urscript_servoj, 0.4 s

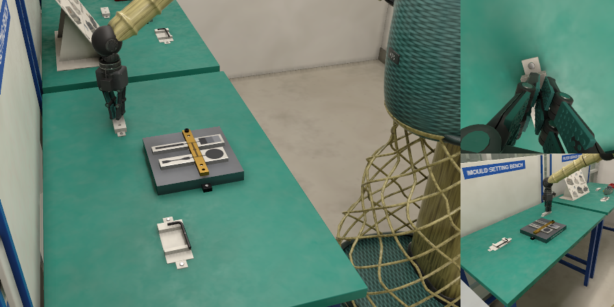R joints 106 19 34 61 -46 -60 -46, 962 -244 38, -1 0 -100, -92 40 1, 7. Torso joints 686. Camera 873 1239 852, -15 -82 -56, -98 18 0
servoj([1.8548, 0.3302, 0.6018, 1.0564, -0.8029, -1.0387, -0.7969])
rq_move(240)
set_torso([0.686])

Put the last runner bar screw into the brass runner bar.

servoj([1.8790, 0.3324, 0.5997, 1.0679, -0.7969, -1.0520, -0.7954])
rq_move(255)
